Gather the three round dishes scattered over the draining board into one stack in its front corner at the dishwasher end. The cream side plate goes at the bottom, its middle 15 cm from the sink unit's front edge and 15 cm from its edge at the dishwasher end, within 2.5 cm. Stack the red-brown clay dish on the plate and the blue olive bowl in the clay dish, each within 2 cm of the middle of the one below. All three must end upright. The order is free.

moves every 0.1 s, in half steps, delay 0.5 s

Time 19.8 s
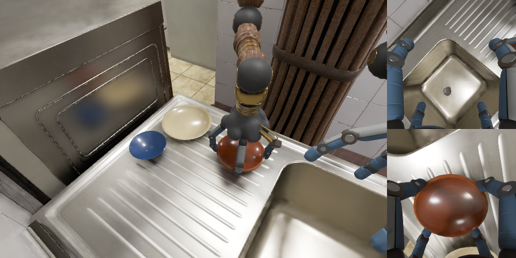C547 R531640356500600500402500522136t500419679i576499679m500575679r423499679e546579459 L569588290450584480430474566195t500610679i610500679m500390679r390500679e635582389

R500458504
R500474504
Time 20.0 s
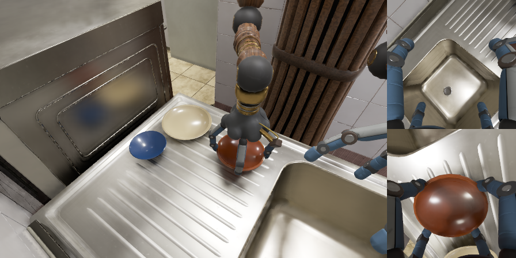C547 R531638356500600500402500522136t500419679i576499679m500575679r423499679e546579459 L569588290450584480430474566195t500610679i610500679m500390679r390500679e635582389

R500490502
hold
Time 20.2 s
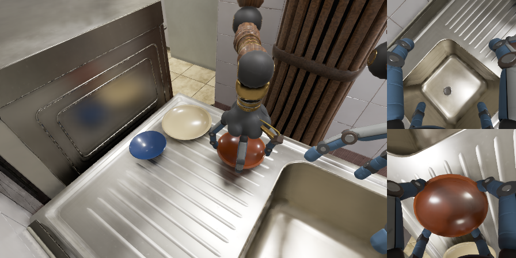C547 R531633356500600500402500522136t500419679i576499679m500575679r423499679e545579458 L569588290450584480430474566195t500610679i610500679m500390679r390500679e635582389

hold
hold
